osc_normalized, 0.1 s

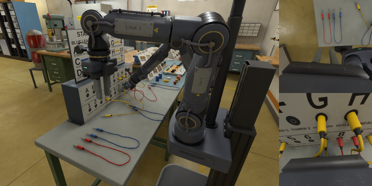R 586 -80 79, 73 0 -68, 0 -100 0, 13. L 340 420 313, 0 0 -100, -15 -99 -1, 26. Base. Camera 19 797 544, 39 -81 -43, -90 -44 1

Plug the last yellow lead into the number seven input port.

[-0.020, -0.003, -0.005, 0.000, 0.000, 0.000, 0.99, 0.005, 0.001, -0.002, 0.000, 0.000, 0.000, 0.52, 0.002, 0.000, 0.000]
